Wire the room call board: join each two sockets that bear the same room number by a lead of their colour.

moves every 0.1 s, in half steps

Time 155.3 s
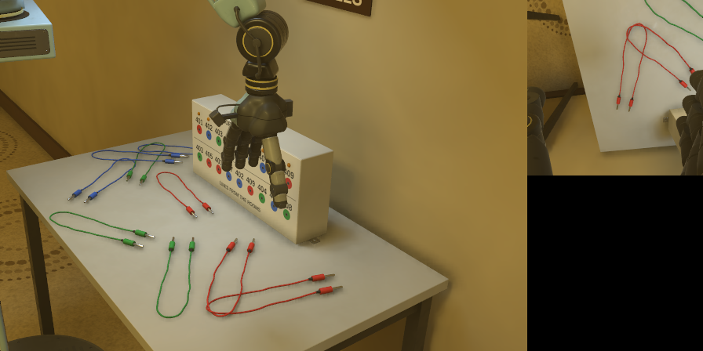C526 R493634526500600500456500590152t500408676i530590678m500590678r470590678e417481546

hold
B495500500
B484500500
B468500500
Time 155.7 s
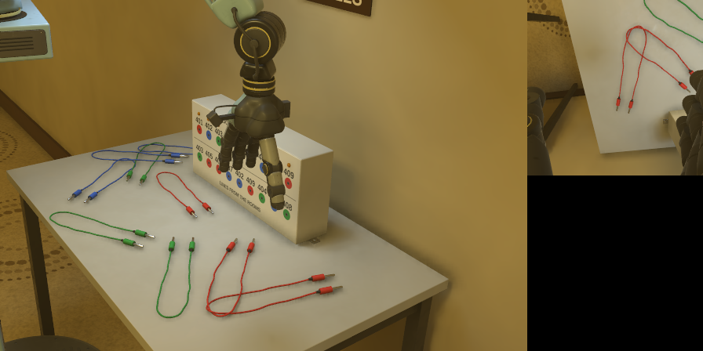C526 R491634525500600500456500590152t500408676i530590678m500590678r470590678e415481546

B454500500
B444500500
B439500500
B440500500
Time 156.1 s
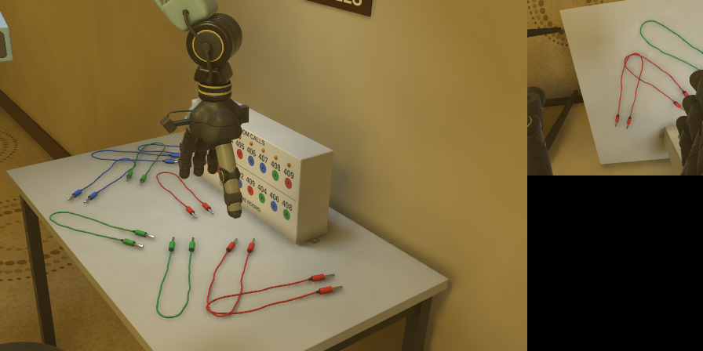C526 R470634515500600500456500590152t500408676i530590678m500590678r470590678e396481536

B447500500
B459500500
B475500500
hold
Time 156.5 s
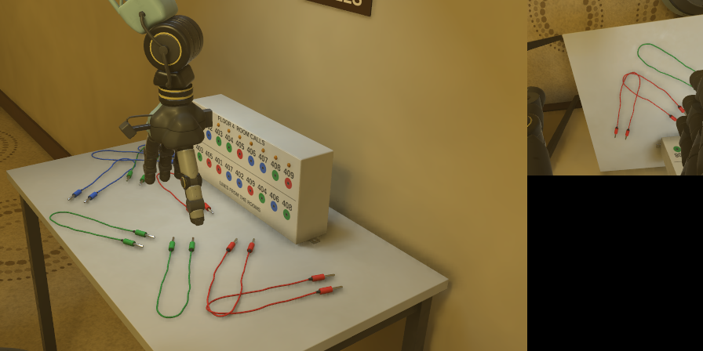C526 R456634508501600500456500590152t500408676i530590678m500590678r470590678e381481529

hold
hold
hold
hold
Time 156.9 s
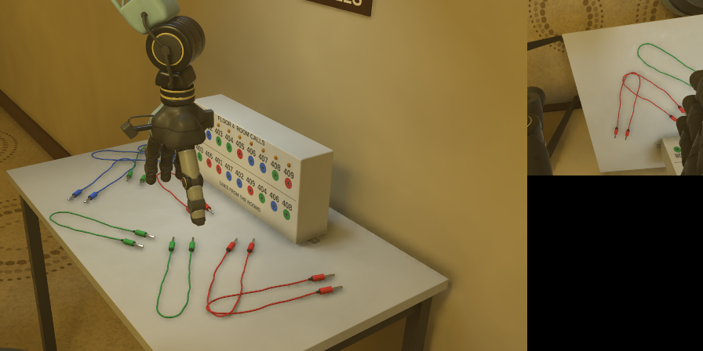C526 R457634508500600500456500590152t500408676i530590678m500590678r470590678e380481529

hold
hold
hold
hold
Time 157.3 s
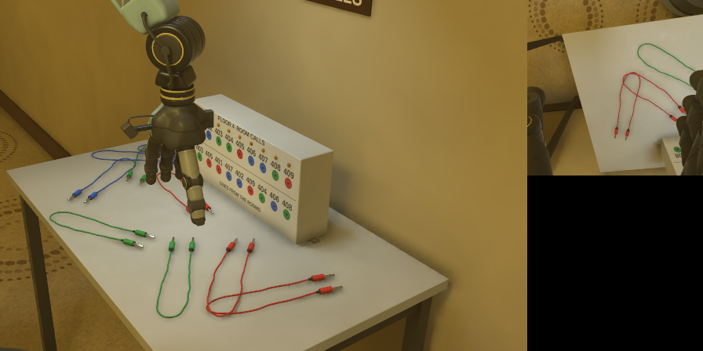C526 R457634508500600500456500590152t500408676i530590678m500590678r470590678e380481529

hold
R500504500
R500512500e500512500
R500522500e500524500
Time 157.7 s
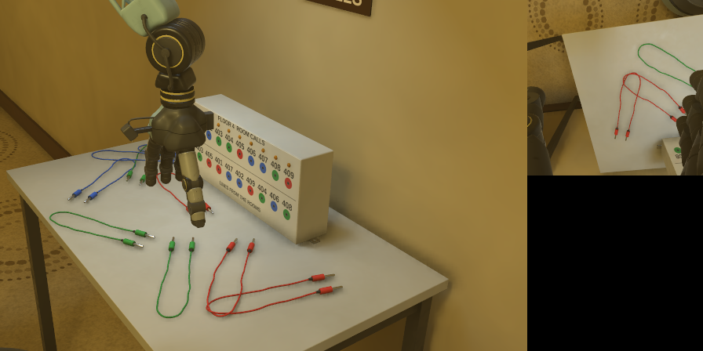C526 R457635508500600500456500590152t500408676i530590678m500590678r470590678e381482529

R500534502e498536500
R500542502e500542500
R498552500e502550500
R500556500e504552499
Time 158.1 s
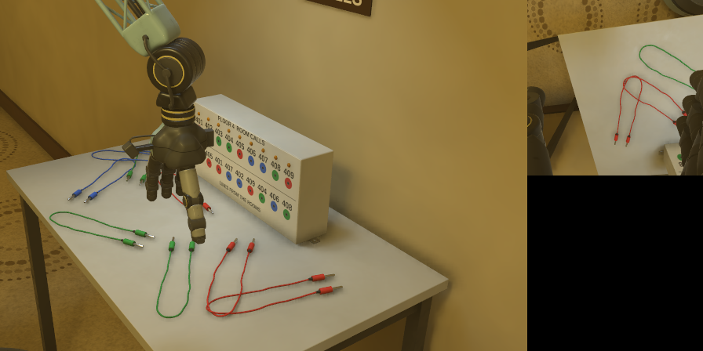C526 R457643509500600500456500590152t500408676i530590678m500590678r470590678e381490529

R500556500e504552499
R500548500e502548500
R498544500e500544500
R498542500e498542500
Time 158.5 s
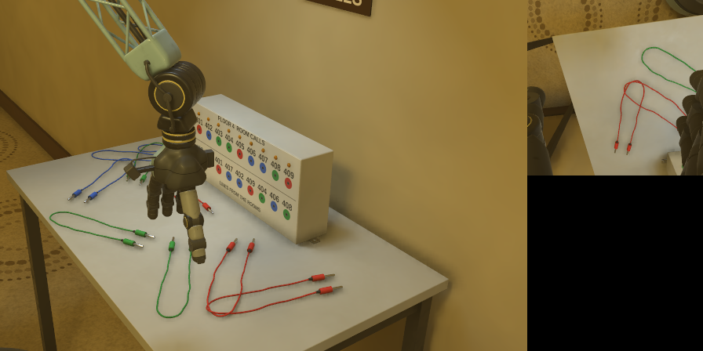C526 R457655508500600500456500590152t500408676i530590678m500590678r470590678e381500528

R500544500e500544500
R500542500e500544500
R500540500e498542500
R498542500e498544500
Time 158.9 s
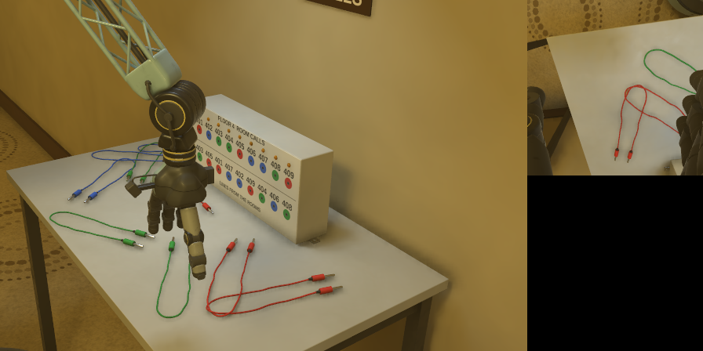C526 R457662508500600500456500590152t500408676i530590678m500590678r470590678e381509528

R498546500e500546500
R500548500e502546500
R500544500e500544500
R500542500e498544500
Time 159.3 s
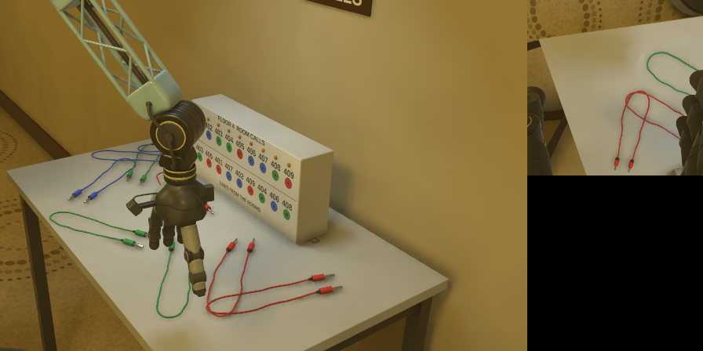C526 R457672508500600500456500590152t500408676i530590678m500590678r470590678e381518528

R500544502e498546500
R500546502e500546500
R500546500e500546500
R500546500e500546500
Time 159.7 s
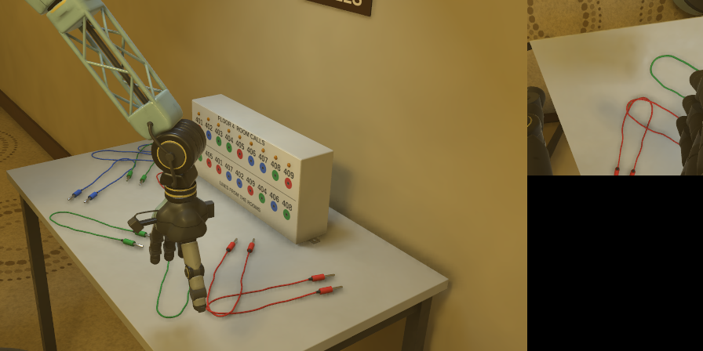C526 R457680508500600500456500590152t500408676i530590678m500590678r470590678e381527528

R500546500e500546500
R500542500e498544500
R500534500e495538503
R498524500e495530503
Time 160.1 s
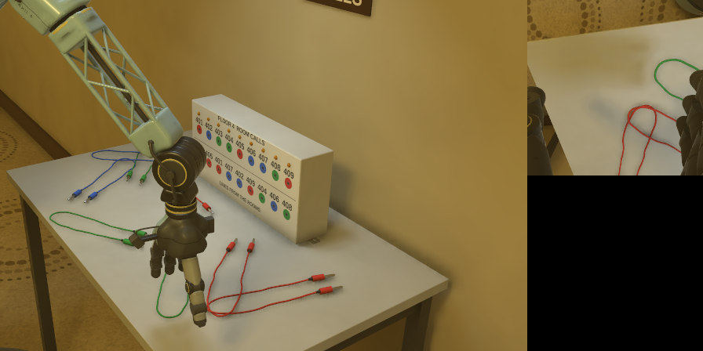C526 R457690508500600500456500590152t500408676i530590678m500590678r470590678e381536529

R498514500
R500504500
hold
hold
hold
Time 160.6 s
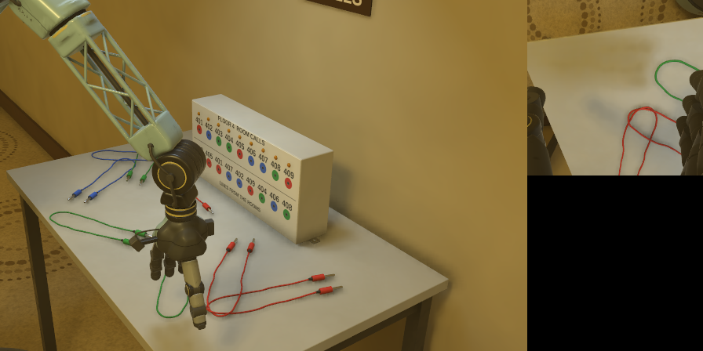C526 R457691508500600500456500590152t500408676i530590678m500590678r470590678e380538529

Ri500502499r500502499
Ri500511495r500511495
Ri500517491r500517491
Ri500523487r500523487
Ri500521487r500521487
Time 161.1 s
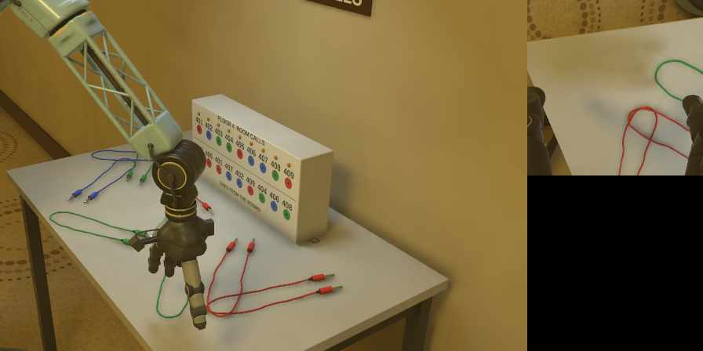C526 R457691508500600500456500590152t500407676i530610668m500590678r470610668e381538529

Ri500518487r500518487
Ri500511491r500511491
hold
hold
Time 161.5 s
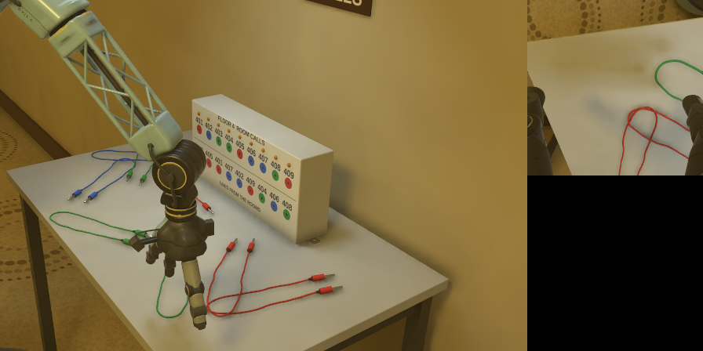C526 R457691508500600500456500590152t500407676i530624657m500590678r470624657e381538529

R498500509t500504500m500497500
R494498518500498500500t500507500m500493500
R486490538500496498500t500510500m500491500
R480482554502494498500t500510500m500490500
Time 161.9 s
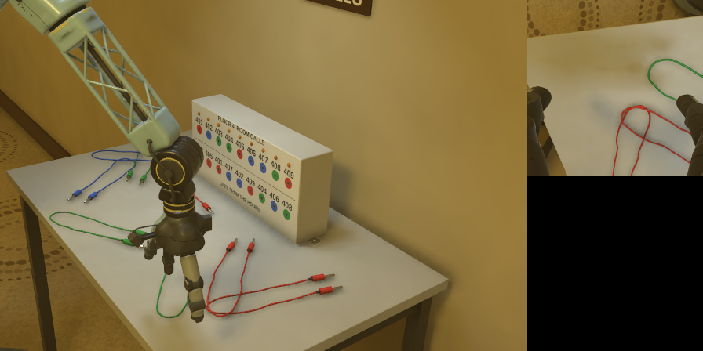C526 R456689513501600500455501589142t500416676i530624657m500582679r470624657e380536530

R474472574502494498500t500510499m500490499
R472464584502494500500t500508499m500489499
R470458593502494500500t500507499m500490499
R468452594502494500500t500506500m500490500
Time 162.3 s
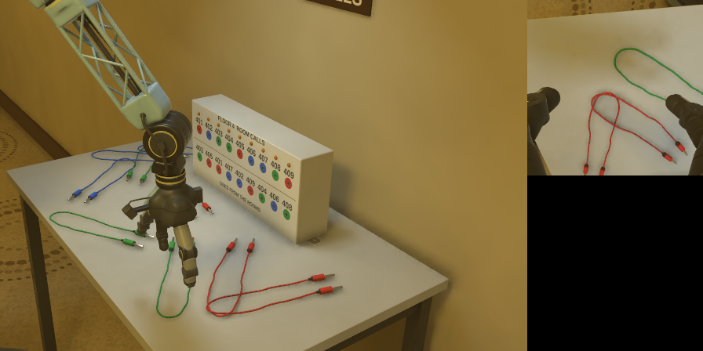C526 R450682530502600501451500587119t500425676i530624657m500568678r470624657e376526538

R466450592502494500500t500507500m500489500
R470450591502494498500t500507500m500489500
R470450593502494500500t500508500m500488500
R468448594502494500500t500509500m500489500
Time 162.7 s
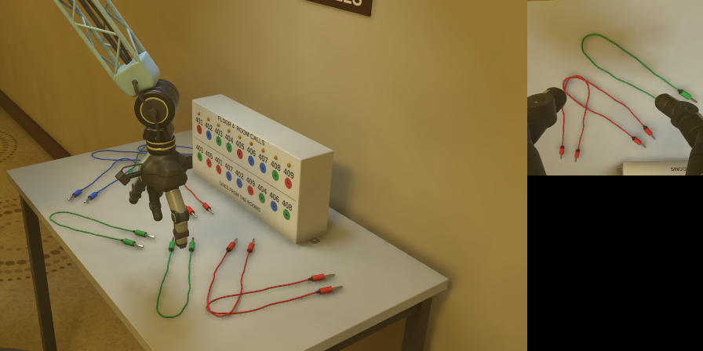C526 R444672549504600501447501585099t500433676i530624657m500555678r470624657e370515549

R468448592504494499500t500509500m500488499
R468450592504494499500t500509500m500488493
R469452589502494500500t500509500m500488488
R471456589502494500500t500509500m500489485
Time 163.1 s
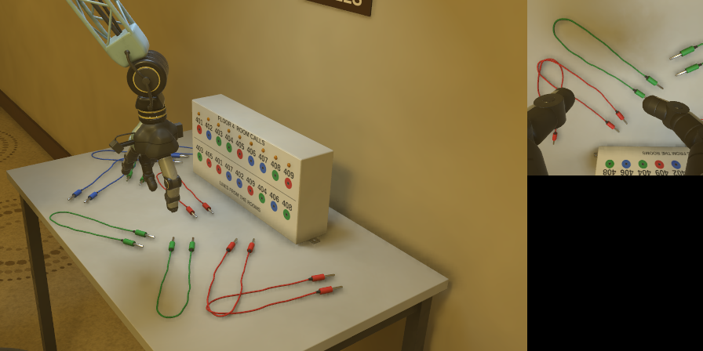C526 R438663565505600502444501583076t500441676i530625657m500541671r470624657e362505559

R475464578502494500500t500509500m500490489
R478472565504494499500t500509497m500490494
R486484544t500510492m500490498
R492492528502496500500t500511487m500490499
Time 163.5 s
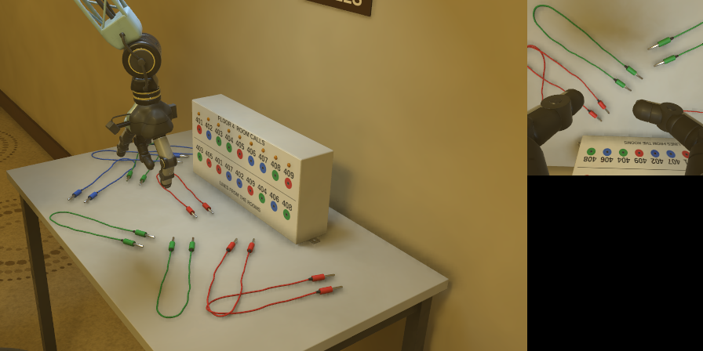C526 R433657579506600504441500581049t500455672i530625657m500527661r470625657e356500566

R495498513t500511484m500494499
Rt500511489m500495500
Rt500509494m500497500
Rt500507498
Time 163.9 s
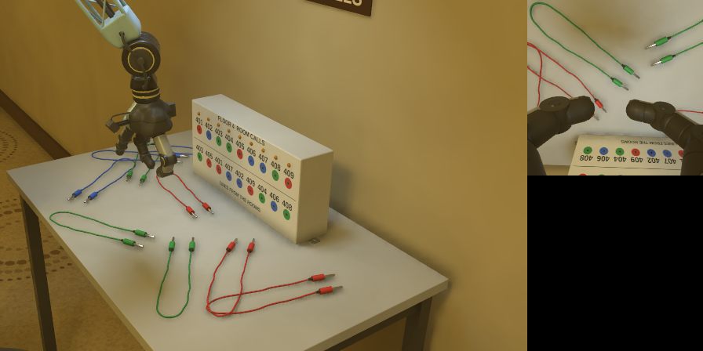C526 R433657580506600504440500580031t500467658i530625657m500522660r470625657e356500566

Rt500506500
Rt500505501
Rt500506501
Rt500505500
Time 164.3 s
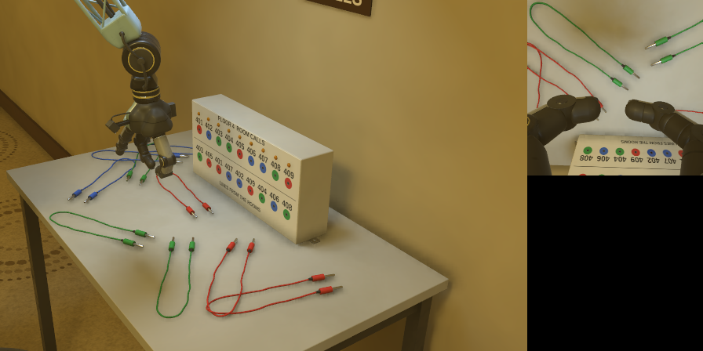C526 R433657580506600504440500580024t500473658i530625657m500521660r470625657e356500566

Rt500501499m500498499
R498500500497502497500t500504497i500496504m500492496r500496504
R497500503492506494500t500502500i500501500m500501500r500501500
R493502506485510489500t500503499i500498501m500497499r500498501
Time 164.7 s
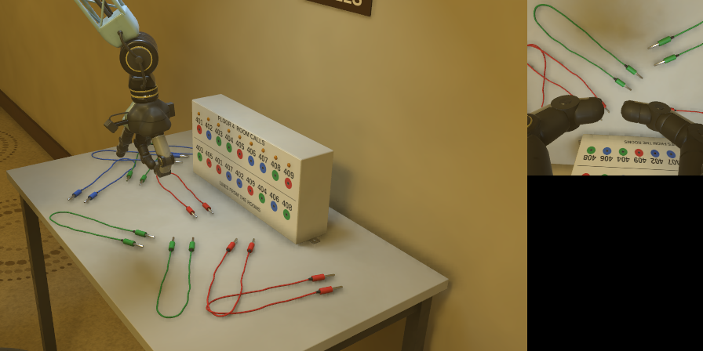C526 R433657580509600501443504582017t500477657i530624658m500517658r470624658e355499568

R492502510483512488500t500501501i500501499m500504502r500501499
R490504509483512488500i500502498r500502498
R489506507485510489500i500503497r500503497
R491506506488510491500i500504496r500504496
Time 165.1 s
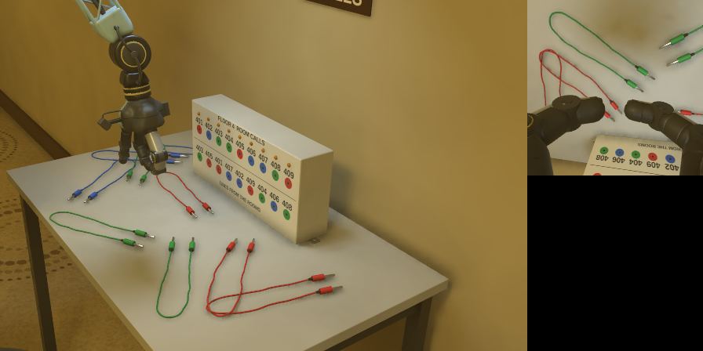C526 R431659581516598489450518585019t500477658i530621660m500520660r470621660e354496581

R492506508488510492500i500504496r500504496e501496547
R492506508488510492500i500503497r500503497
R490510509488512492500
R488512511488514492500
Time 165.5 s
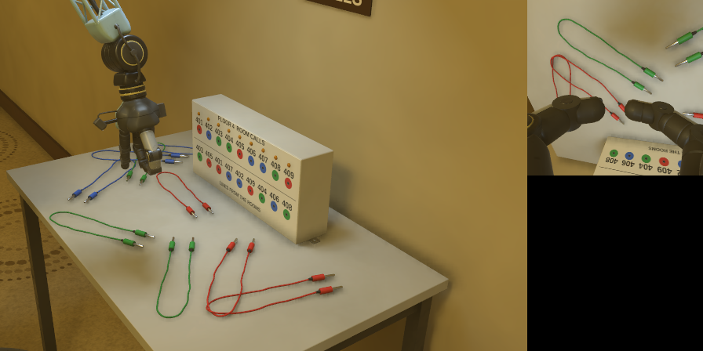C526 R429660582520596481458527587019t500477658i530620661m500520660r470620661e355496590

R486514511490514492500i500503497r500503497
R484516512490516492500
R484516512490516494500i500503497r500503497
R485516514488516494500i500503497r500503497
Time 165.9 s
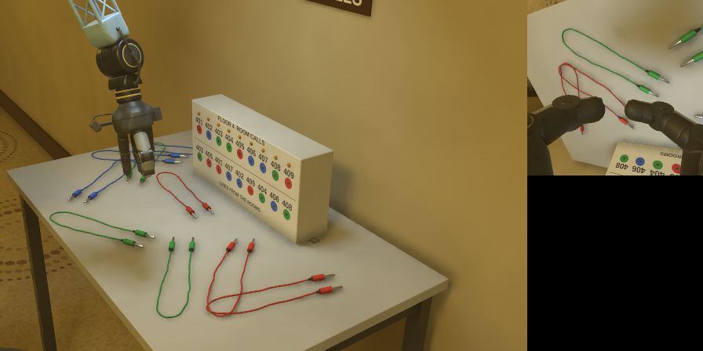C526 R426663585522593472469534589019t500477658i530618663m500520660r470618663e356497602

R481522515490520494500i500506494r500506494
R472532521492528494500i500507494r500507494
R467542524494534493500
R460554532496540493500i500503497r500503497
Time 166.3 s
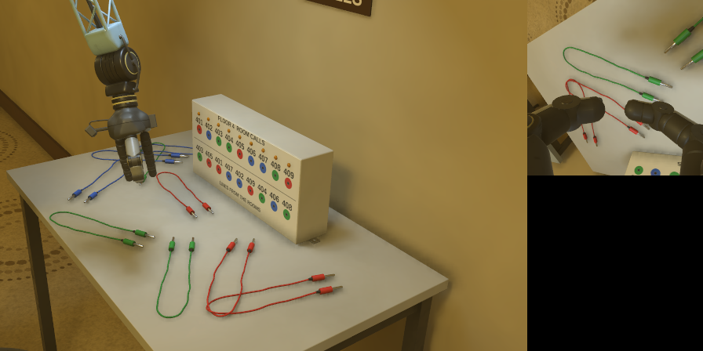C526 R421670589520591464489539591019t500477658i530623659m500520660r470623659e360501616

R451566536500546492500i500503497r500503497
R445574539504550491500
R447574539508552490500i500505496r500505496
R454566533514546489500
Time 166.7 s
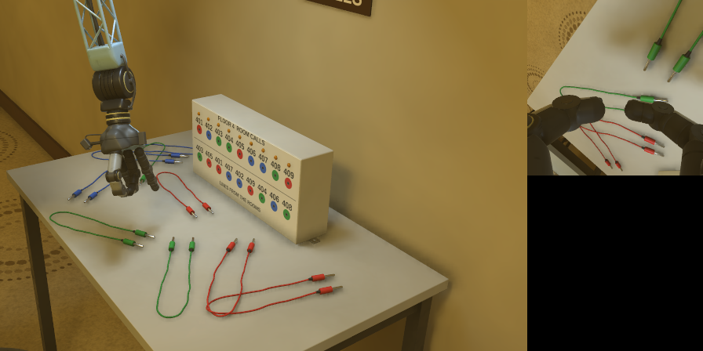C526 R411684596513591461523535591019t500477658i530623659m500520660r470623659e368510634

R463558525522538487500r500503497
R467550518524532486500i500501499
R475542514525526486500
R482534510524520486500e494552590
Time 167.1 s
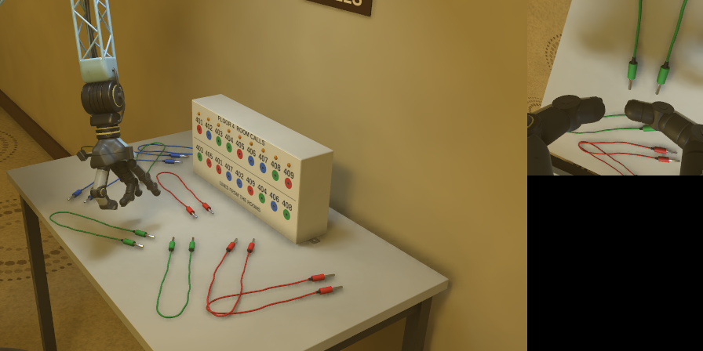C526 R405694600514595471543520588019t500477658i530625657m500520660r470625657e369520651

R488526509523516484500e500550570
R491524504523514484500e508548554
R495522503523512484500
R497514503516508488500
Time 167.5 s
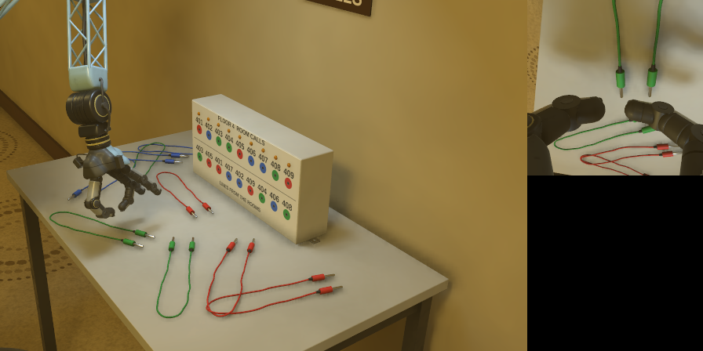C526 R403699602523596486554499584019t500477658i530625657m500520660r470625657e370530663

R500506500
hold
hold
hold
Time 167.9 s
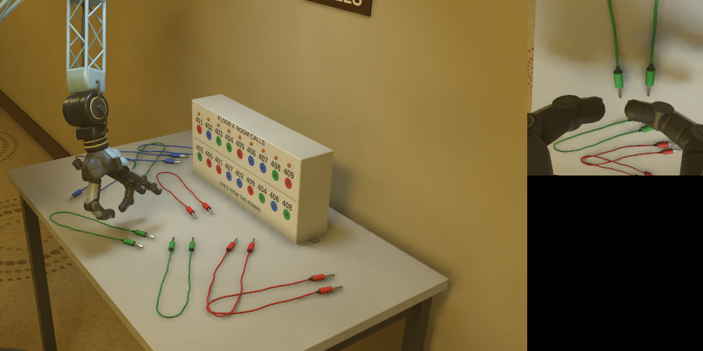C526 R403699602524596487555497584019t500477658i530625657m500520660r470625657e371532664

R500506500500498500500
R502516502502494500500
R505534503502490500500
R507550503502486500500
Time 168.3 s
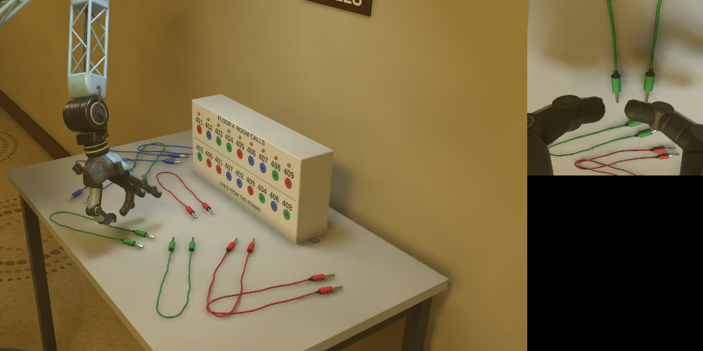C526 R404704602525596489551496586019t500477658i530625657m500520660r470625657e374537667

R505566503502484500500
R505572505502484500500
R505566503
R502552500500494500500e523572528
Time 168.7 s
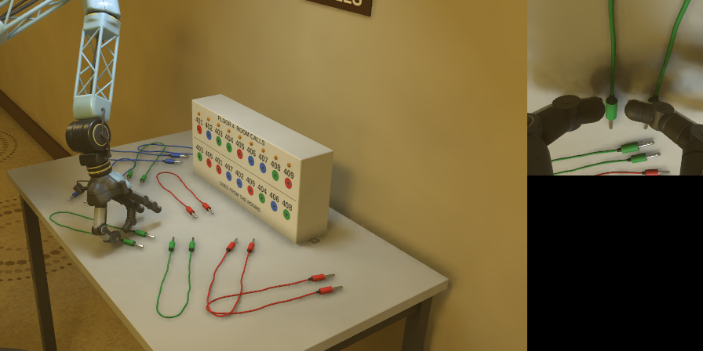C526 R405717603526596492543496590019t500477658i530625657m500520660r470625657e381555675

R500534498e512550518
R500522500e507532511
Re503514503
hold
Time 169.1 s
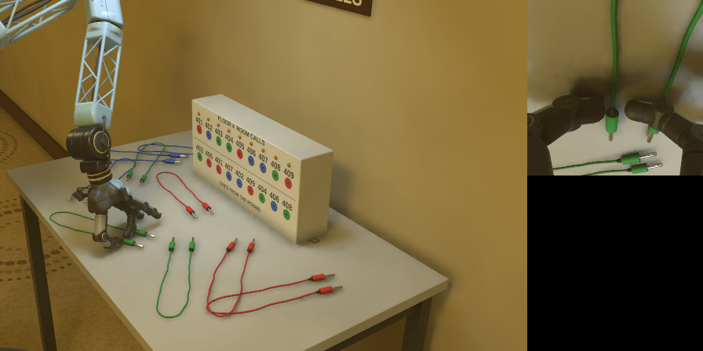C526 R405721603526596492542496591018t500478657i530625657m500520660r470625657e383562677

hold
Rt500499502
hold
R500504500t500502501m500497500
R502504500t500504501m500495500
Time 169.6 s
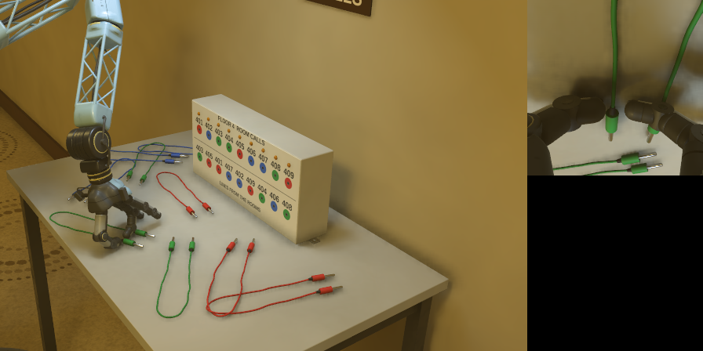C526 R405721603526596492542496591018t500478657i530625657m500520660r470625657e383562677

R504504499
Rt500503501m500496500
Rt500502501m500496500
Rt500502501m500496500
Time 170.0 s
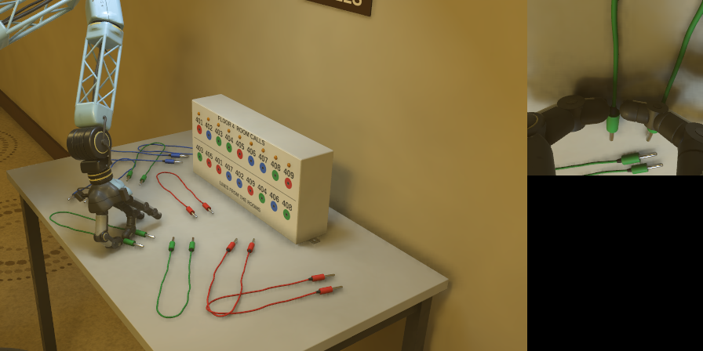C526 R406721603526596492542496591008t500482657i530625657m500514660r470625657e383562677

Rt500503501m500496500
Rt500503501m500496500
Rt500498501m500496500
Rm500496500
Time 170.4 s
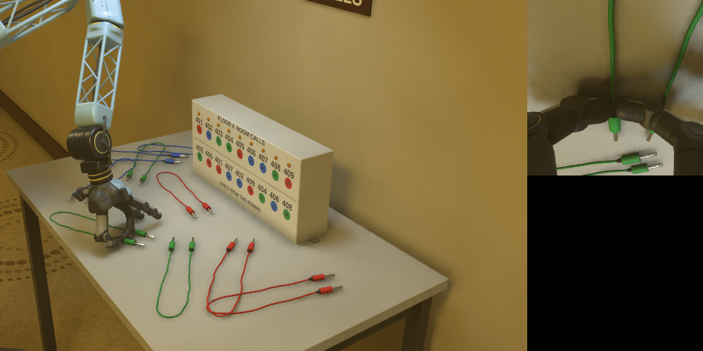C526 R406721603526596492542496591002t500485657i530625657m500510660r470625657e383562677

R500500500t500501500i500498502m500497498r500498502
R500492498i500496504r500494505
R500482498t500503500i500495504m500497498r500493506
R502472500t500503499i500495504r500493506
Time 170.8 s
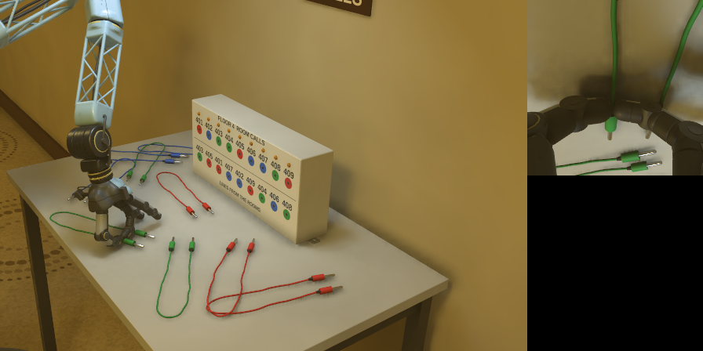C526 R406719603526596492542496591001t500484657i530622660m500508659r470620661e383560676

R502460502t500503499i500494505m500496499r500492506
R500452500t500504499i500492506m500495498r500492506
R500452500i500492506r500492506
R500464500i500492506m500495497r500492505
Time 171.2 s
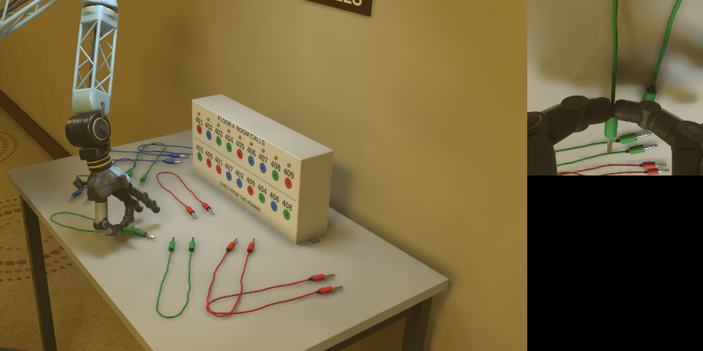C526 R406711603526596492542496591000t500486657i530613666m500508659r470612667e379549672

R502480500t500504498i500492505m500494497r500492505
Ri500492505
R500498500i500495503r500494503
Ri500495503r500495503
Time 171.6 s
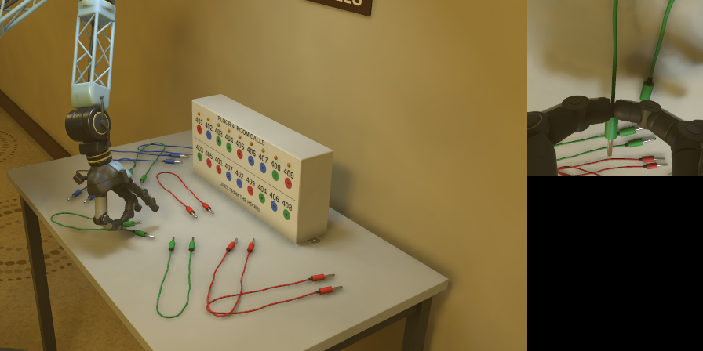C526 R406708603526596492542496591000t500486657i530605671m500508659r470604672e378545670

hold
Ri500505497r500507496
Ri500509495r500509495
Rr500509495
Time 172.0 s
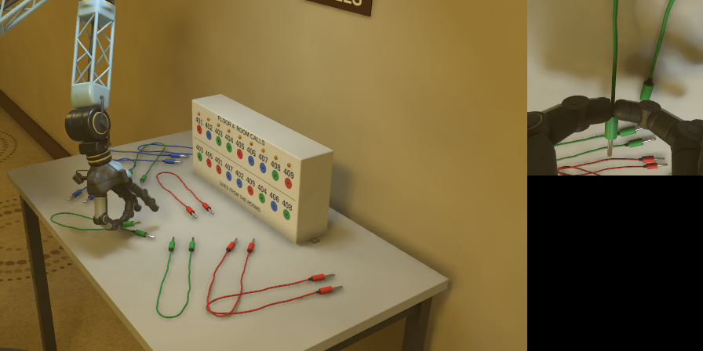C526 R406708603526596492542496591000t500486657i530607671m500508659r470606671e378545670

Ri500508495r500509494
hold
hold
Ri500503497r500503497
hold
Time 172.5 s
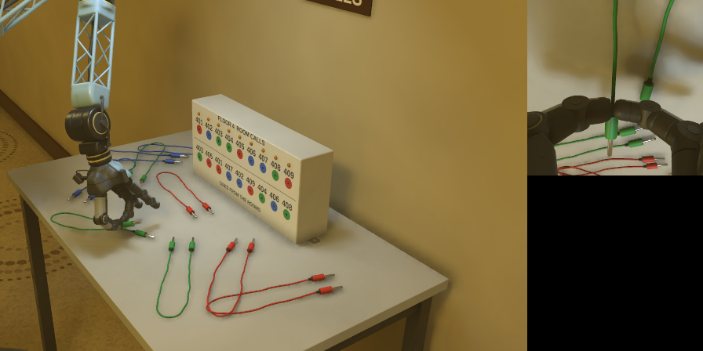C526 R406708603526596492542496591000t500486657i530613667m500508659r470611668e378545670

hold
hold
R501492504500498500500e492492500
R502484510500496502500e486478493
R503470522503490503500
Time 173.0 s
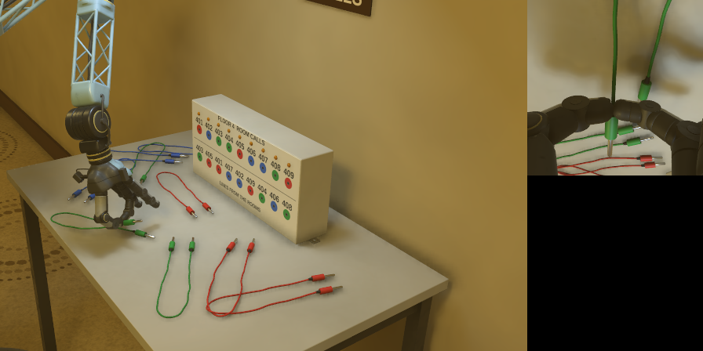C526 R406707604526596493541496591000t500486657i530611668m500508659r470610669e377543670

R506460534503484503500
R508450552503476505500
R510448570502470508500
R512454588502464510500
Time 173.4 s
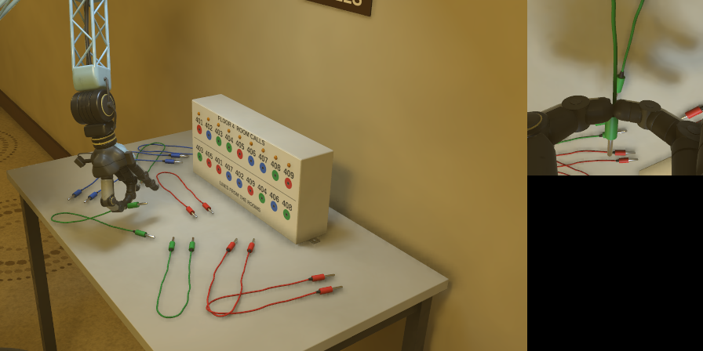C526 R407699611524597497530495595000t500486657i530611668m500508659r470610669e369528662

R512466598505462511500e469430437
R513480600505464511500e484452448
R512492596502466510500e497472460
R511498592502468508500e495490489
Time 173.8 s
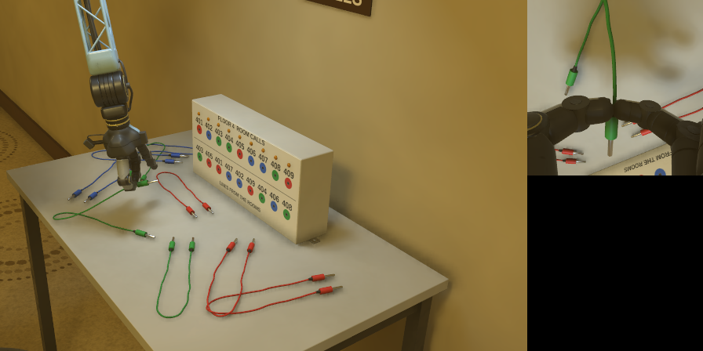C526 R409693630517599504505495600000t500486657i530611668m500508659r470610669e364517652

R511500592502468510500e486506522
R509500594500466510500
R511502602498464511500
R513504608500462510500
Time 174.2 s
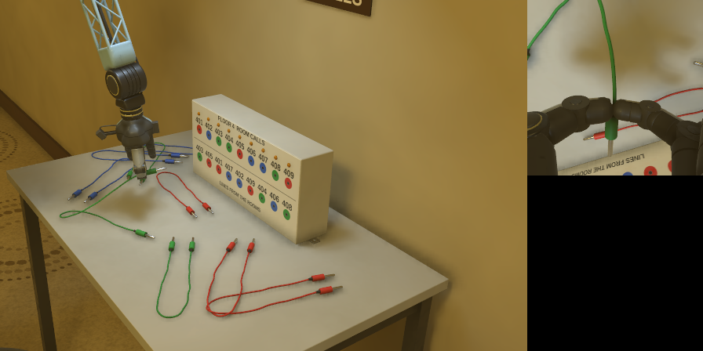C526 R412693652508599507479495598000t500486657i530611668m500508659r470610669e360520660

R516510613500460510500
R517518609498460511500
R521528600498464509500
R522538587497468507500
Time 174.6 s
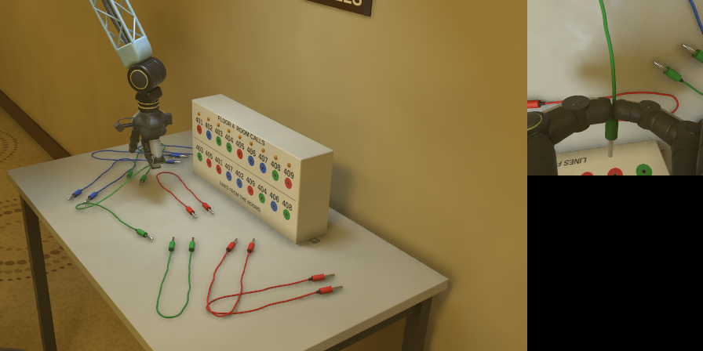C526 R415696674499600507454494589000t500486657i530611668m500508659r470610669e355529675

R522542567497472507500
R519542549499478504500
R513532532500486502500
R508522517500492502500
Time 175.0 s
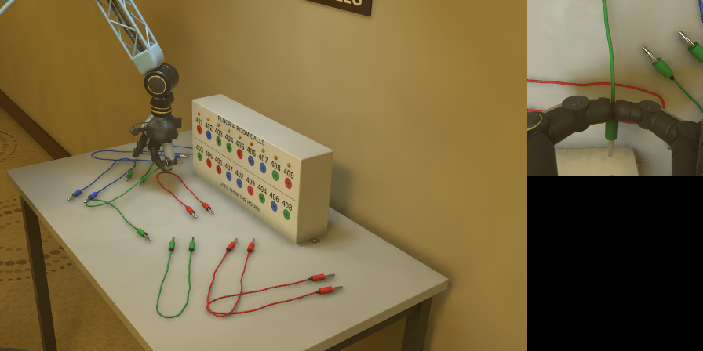C526 R418704685494600504441493581000t500486657i530611668m500508659r470610669e358540682

R506508507
hold
hold
hold
